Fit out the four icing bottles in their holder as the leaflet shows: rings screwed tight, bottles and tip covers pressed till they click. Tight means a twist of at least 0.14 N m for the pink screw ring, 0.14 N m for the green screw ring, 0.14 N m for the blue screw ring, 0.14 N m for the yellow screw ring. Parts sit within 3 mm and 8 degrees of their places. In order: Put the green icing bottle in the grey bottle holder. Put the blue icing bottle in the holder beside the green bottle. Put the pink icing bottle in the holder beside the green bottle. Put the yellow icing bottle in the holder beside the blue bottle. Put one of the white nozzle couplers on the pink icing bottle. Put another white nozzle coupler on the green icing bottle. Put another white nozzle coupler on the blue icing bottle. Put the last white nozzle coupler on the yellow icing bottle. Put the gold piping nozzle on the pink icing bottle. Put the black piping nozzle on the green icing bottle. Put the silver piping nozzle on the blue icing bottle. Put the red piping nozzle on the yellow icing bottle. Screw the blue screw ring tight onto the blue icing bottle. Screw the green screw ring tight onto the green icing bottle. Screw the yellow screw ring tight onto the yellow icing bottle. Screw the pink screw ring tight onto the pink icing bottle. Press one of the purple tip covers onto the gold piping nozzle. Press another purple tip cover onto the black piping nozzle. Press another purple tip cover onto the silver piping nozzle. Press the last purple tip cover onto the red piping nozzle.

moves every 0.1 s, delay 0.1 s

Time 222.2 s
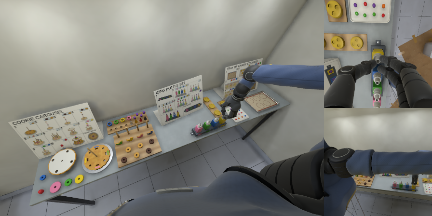C550 R619685389500600500533500406004t500485677i515513678m485509677e683549311 E485550

Rt500501500i500499500
Rt500499500i500501500m500501500
Rt500497500i500502500m500503500
Rt500496500i500504500m500504500
Ri500504500m500504500
R499499499i500504500
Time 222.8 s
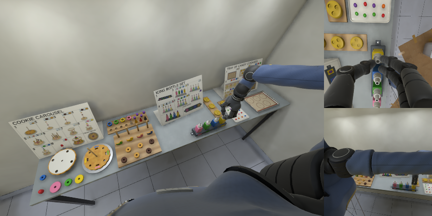C550 R619685389500600500533500406010t500481677i515516678m485513677e682549311 E485550

Rm500504500
Ri500501500
Rm500503501
hold
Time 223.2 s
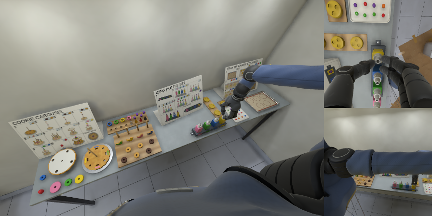C550 R619685389500600500533500406014t500481677i515517678m485517678e682549311 E485550

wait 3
R498499499
hold
hold
R499499498
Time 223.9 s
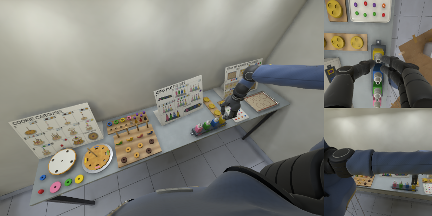C550 R619685389500600500533500406014t500481677i515517678m485517678e682549312 E485550

hold
R499498499m500501500
R499490499
R495480498
R482469498
R466463498
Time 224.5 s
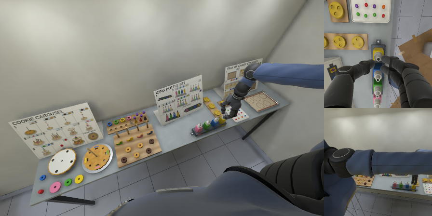C550 R617679388500600500533500406015t500481677i515518678m485518678e683548310 E485550

R452465499499498500500e481488532
R444472500499497500500e475486542
R439478500499495500500e469486548
R437483499500494500500
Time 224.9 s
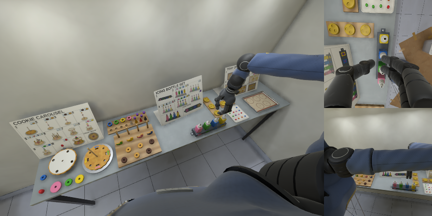C550 R594666389500600500537500407015t500481677i515518678m485518678e676543323 E485550

R437486498500493500500
R437489498499493500500
R436491499499492500500e454492552
R436493499500492500500e452490550
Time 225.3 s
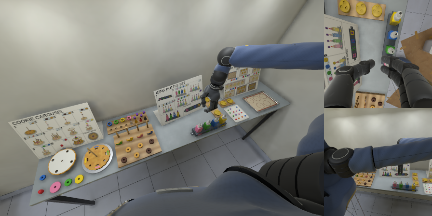C550 R570661389500600500545500411015t500481677i515518678m485518678e661539342 E485550

R436495499500492500500e449494548
R436497499500493501500e448496545
R437499499500493501500e446500542
R437500499500492501500e443499540
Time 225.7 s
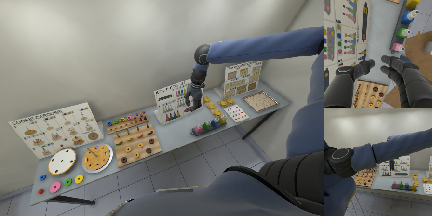C550 R544660388500600500555500416015t500481677i515518678m485518678e640537360 E485550

R437503498500492500500e440502538
R436503499500492500500e439502535
R437505499500493501500e438504531
R437506500500493501500
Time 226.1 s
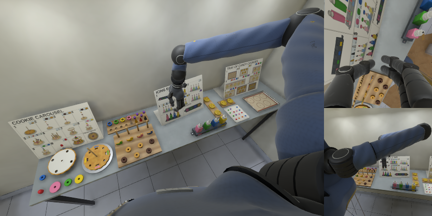C550 R513661388500600500565499424015t500481677i515518678m485518678e615536374 E485550

R439509499501493501500
R440511499501492500500
R439513499501492500500e433513518
R439516500500493501500e435513515
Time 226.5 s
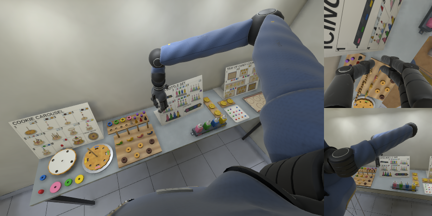C550 R490665388501600500572499431015t500481677i515518678m485518678e589540383 E485550

R441520499500493501500
R443522500501493501500
R447531499501494501500
R452535500501495501500
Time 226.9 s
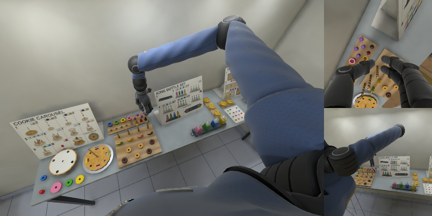C550 R462678388501600499579499439015t500481677i515518678m485518678e564549386 E485550

R462542500
R471547500e461534497
R486538500e475526497
R496527499
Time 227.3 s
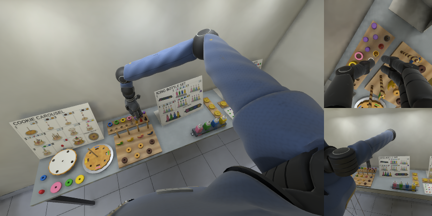C550 R449692387501600499581499441015t500481677i515518678m485518678e548558385 E485550

R501511500
hold
hold
R502499500
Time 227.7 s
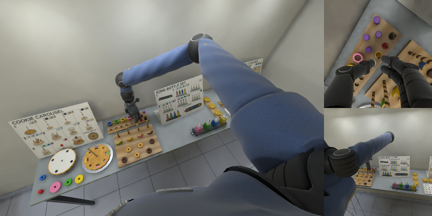C550 R448697387500600500581500441015t500481677i515518678m485518678e547561385 E485550

hold
hold
R502499499
R503500500
R503500500
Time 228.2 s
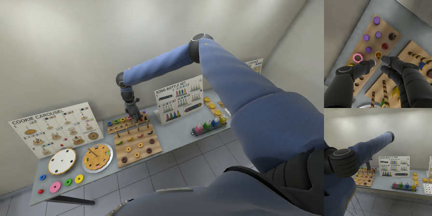C550 R449697388500600500581500441015t500481677i515518678m485518678e548561385 E485550

hold
hold
R501504499
R501509499
R502512499
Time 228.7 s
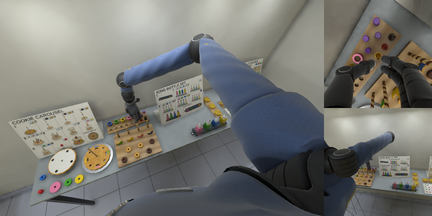C550 R449699388500600500581500441015t500481677i515518678m485518678e548562385 E485550

R502513499
R502513499
R501510499t500504500i500496500m500495500
R501505499t500505500i500495500m500494500
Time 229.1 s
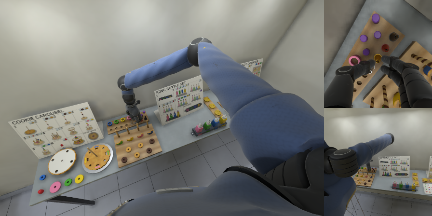C550 R449705388500600500581500441014t500481677i515517678m485518678e547565384 E485550

Rt500505500
Rt500501500i500499500m500494500
Ri500501500m500494500
Rt500499500m500494500
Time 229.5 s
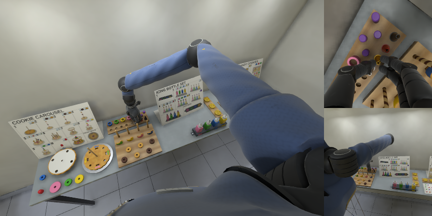C550 R449705388500600500581500441007t500484677i515515678m485510679e547566385 E485550

Rt500503499i500498499m500500499
Ri500497499
Rm500502499
hold
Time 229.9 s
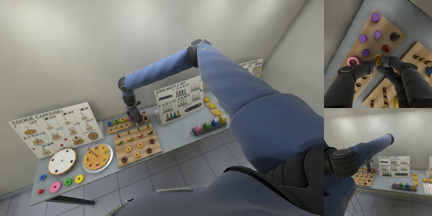C550 R449705388500600500581500441005t500485677i515515678m485510678e547566384 E485550

hold
hold
hold
R500499499
hold
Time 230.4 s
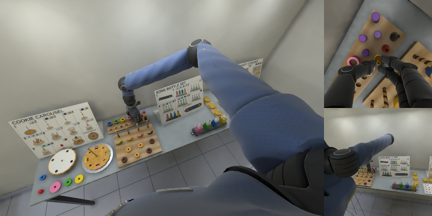C550 R449705387500600500581500441005t500485677i515515678m485510677e547566384 E485550

hold
hold
R501495499
R502489499
R502477499
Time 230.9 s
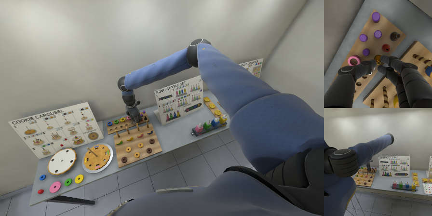C550 R449703387500600500581500441005t500485677i515515678m485510677e547565385 E485550

R505467499
R517459497
R532457494
R545462492e541475502
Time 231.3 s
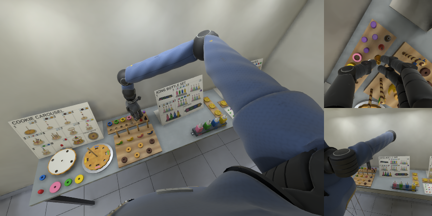C550 R458685386499600501581501441005t500485677i515515678m485510677e557554386 E485550

R553470490e548479499
R559478489e552484497
R560483489e553489495
R561488488e554492492
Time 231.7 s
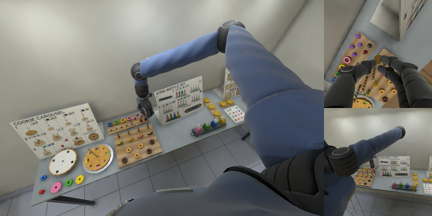C550 R481676382499600501581501441005t500485677i515515678m485510677e580546385 E485550

R561486489
R563491488
R562494488
R561495489e554496481
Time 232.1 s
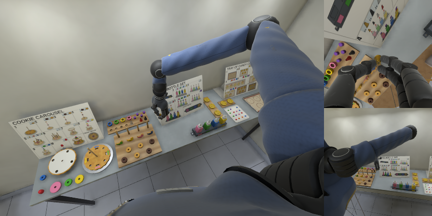C550 R507673378500600501581501441005t500485677i515515678m485510677e606543378 E485550

R561496489e554496477
R561497489e556497474
R563500487e557502470
R562497489e553499468
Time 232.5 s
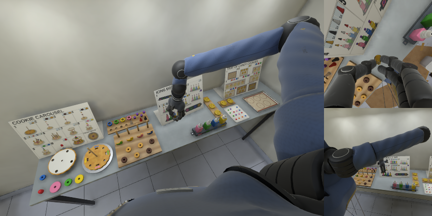C550 R533672374499600500581501441005t500485677i515515678m485510677e631541366 E485550

R562502488e552503465
R561503488e551503462
R560504489e548505460
R555506489e540504463
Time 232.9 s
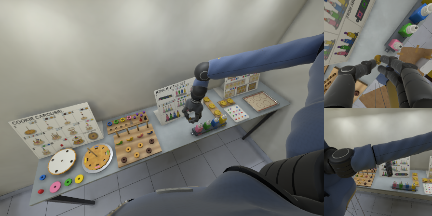C550 R559674370500600500581500441005t500485677i515515678m485510677e655543348 E485550

R546509491e532506468
R529509495500500500500
R513509497
R503507498
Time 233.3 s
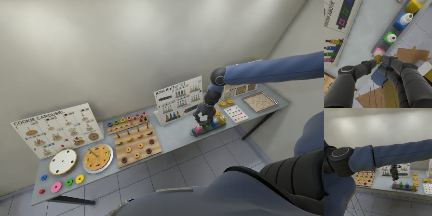C550 R569679368499600500581500441005t500485677i515515678m485510677e665546337 E485550

hold
hold
hold
hold
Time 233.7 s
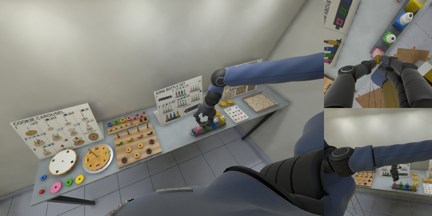C550 R570679368500600500581500441005t500485677i515515678m485510677e665547337 E485550

hold
R498499499
hold
hold
hold
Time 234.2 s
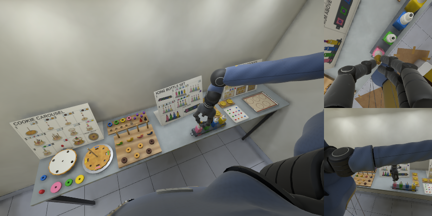C550 R569679368500600500581500441005t500485677i515515678m485510677e665547337 E485550

R501506500
R501512501
R501513500
R501510499
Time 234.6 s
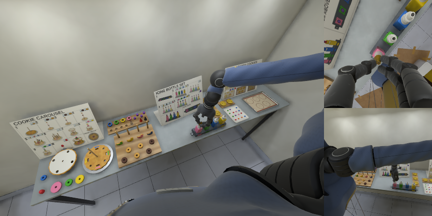C550 R569682369500600500581500441005t500485677i515515678m485510677e664548338 E485550

R500505499
hold
hold
hold
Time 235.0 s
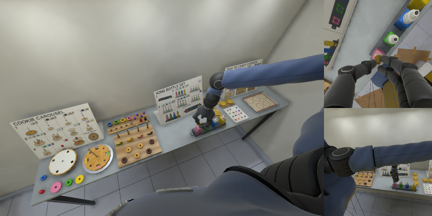C550 R569684368500600500581500441005t500485677i515515678m485510677e664549338 E485550

R500500498t500501500i500498500
Rt500499500i500499500
Rt500498500i500502500m500502500
Rt500497500i500503500m500503500
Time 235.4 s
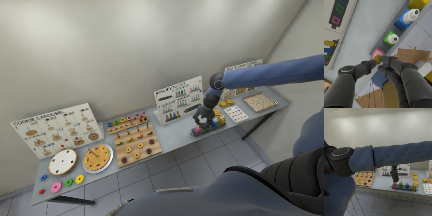C550 R569684368500600500581500441006t500484677i515515678m485510677e664549338 E485550

Rt500496500i500505500m500505500
Rm500506500
Ri500501500m500506501
hold
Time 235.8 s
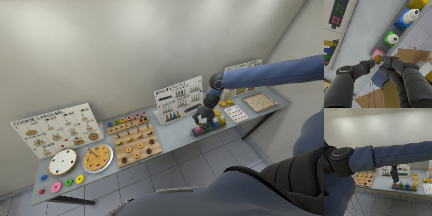C550 R569684368500600500581500441015t500480677i515520678m485516678e664549338 E485550

hold
hold
R499491499t500501500i500499500
R497482499
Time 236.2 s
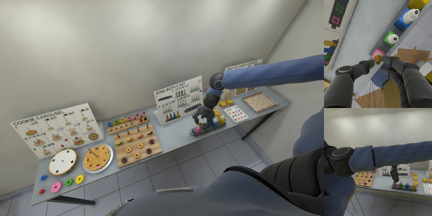C550 R569683368500600500581500441016t500480677i515519678m485518678e664549338 E485550

R489472500
R477469502e481485520
R459474504
R446484505
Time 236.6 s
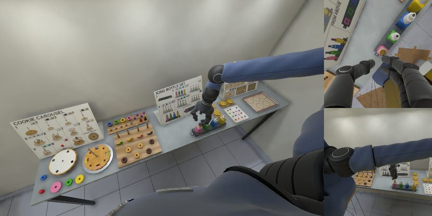C550 R560671370499600500581501441015t500481677i515518678m485518678e659543344 E485550

R439492504
R438497502e437498550
R439500501e438499545
R439501501e438502540
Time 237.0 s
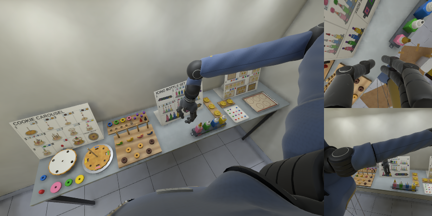C550 R534670371500600500581500441015t500481677i515518678m485518678e636542363 E485550

R439503501e437505536
R439503503
R440504505
R440505507
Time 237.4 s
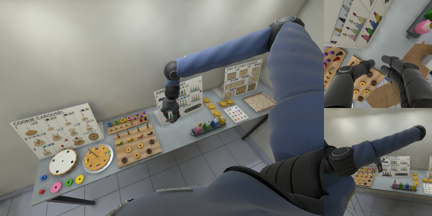C550 R505672372500600499581500441015t500481677i515518678m485518678e610544377 E485550

R442506511e439507520
R442508516
R446511521
R450515527
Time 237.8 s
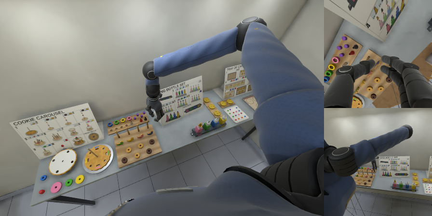C550 R483676379500600499581499441015t500481677i515518678m485518678e585547384 E485550

R459522533
R467529536
R479537531e465525502
R488541523
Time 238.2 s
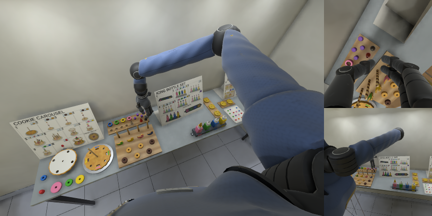C550 R467690393500600499581499441015t500481677i515518678m485518678e568554386 E485550

R497536511
R502524503
R504512500
hold
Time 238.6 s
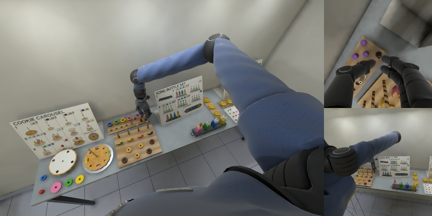C550 R466699395500600499581500441015t500481677i515518678m485518678e565561385 E485550

R502500499
hold
hold
hold
R503500499
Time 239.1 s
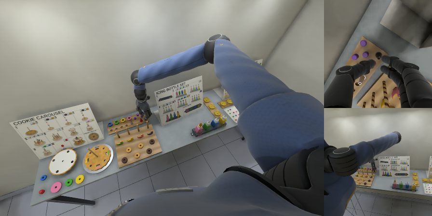C550 R466699395499600500581500441015t500481677i515518678m485518678e565562385 E485550

R504500499
hold
hold
hold
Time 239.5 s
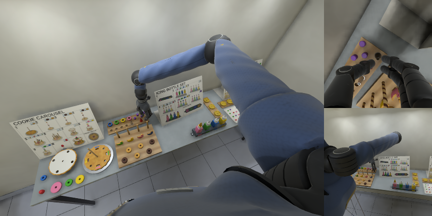C550 R467699395499600500581500441015t500481677i515518678m485518678e566562385 E485550

R501504499
R500509499
R501513499
R501513499
R501513499
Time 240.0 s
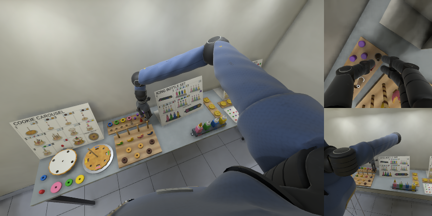C550 R467704395500600499581500441015t500481677i515518678m485518678e565565385 E485550

R501510500t500505500i500495500m500495500
R501506500t500506500
Rt500506500i500494500m500494500
Rt500501500i500499500m500494500
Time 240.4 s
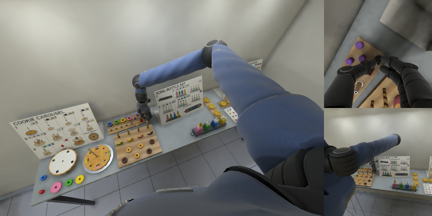C550 R467707395499600500581500441008t500485677i515515679m485514678e564567385 E485550

Rm500494500
Rt500502499i500497499m500498500
Rt500504499m500500499
hold
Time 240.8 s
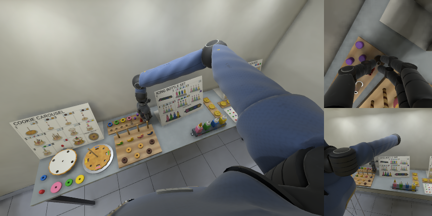C550 R467707395499600500581500441005t500485677i515515679m485509678e564567385 E485550

hold
R501495499
R501488499
R501474498
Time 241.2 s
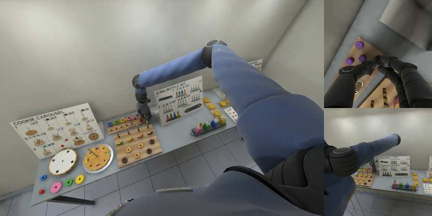C550 R467705395499600500581500441005t500486677i515516679m485510678e565566385 E485550

R502462495e499477503
R506451487e505469503
R512447478e514472501
R526454472e526477499
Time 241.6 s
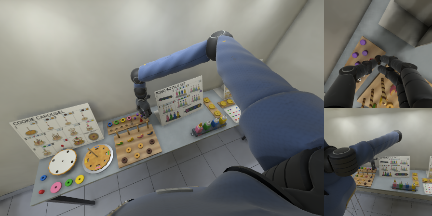C550 R468689392499600501581501441005t500486677i515516679m485510678e571553385 E485550

R540466472
R554479476
R561486483
R565494488
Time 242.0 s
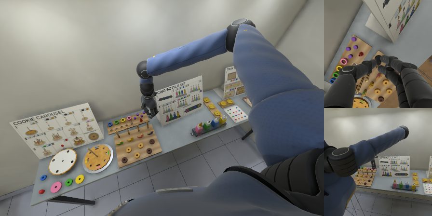C550 R486676382499600501581502441005t500486677i515516679m485510678e592546383 E485550

R565497490e556496483
R565498492e555496481
R564498494e555497477
R566499494e557499473
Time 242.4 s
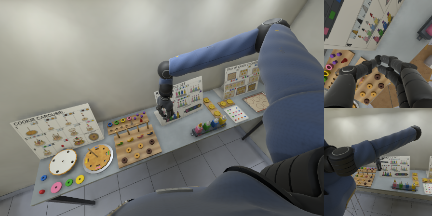C550 R513676378499600500581501441005t500486677i515516679m485510678e618545373 E485550

R566499495e555501470
R566498496e552499468
R565500496e551501465
R564500496e550501462
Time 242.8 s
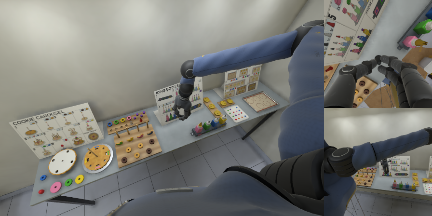C550 R540674377499600500581501441005t500486677i515516679m485510678e644543357 E485550

R564500495e547502460
R564500495e543500459
R564502495
R559504495
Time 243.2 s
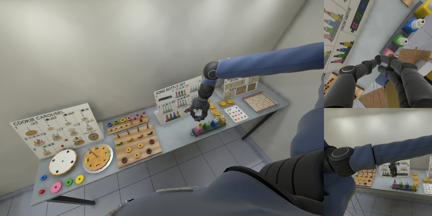C550 R571674376499600500581501441005t500486677i515516679m485510678e665544337 E485550

R552506495
R534510496
R516510498
R504507500
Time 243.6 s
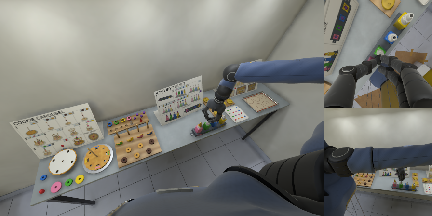C550 R586678375499600500581501441005t500486677i515516679m485510678e674547325 E485550

hold
hold
hold
hold
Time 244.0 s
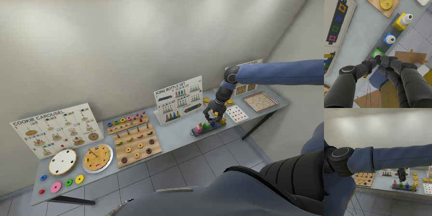C550 R587679375500600500581500441005t500486677i515516679m485510678e674547325 E485550

hold
R497499498
hold
hold
